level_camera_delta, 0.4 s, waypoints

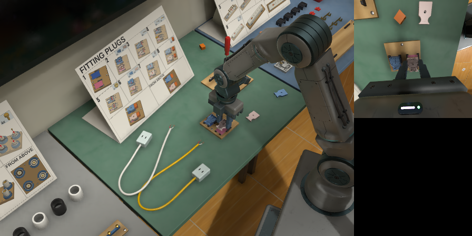R 134 1128 944, 1 100 0, 72 0 -69, 29. Base. Camera 1932, -2 76 65, 100 2 0

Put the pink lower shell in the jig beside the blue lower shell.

R498512498500501500490 B500500500
